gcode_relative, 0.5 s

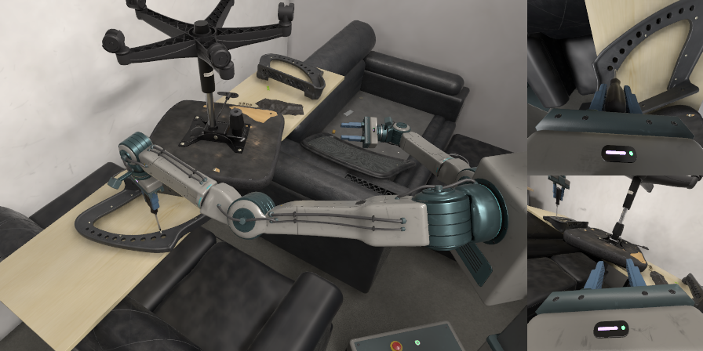R 763 157 917, 25 97 2, 86 -23 45, 40. L 486 861 972, 0 0 -100, 85 53 0, 30. Camera -366 684 1865, 70 -13 -70, -19 -98 0

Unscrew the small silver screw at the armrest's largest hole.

T2 G91 G1 X0.6 Y-1.6 Z0.3 A0.4 B-0.1 C59.6 S0.5
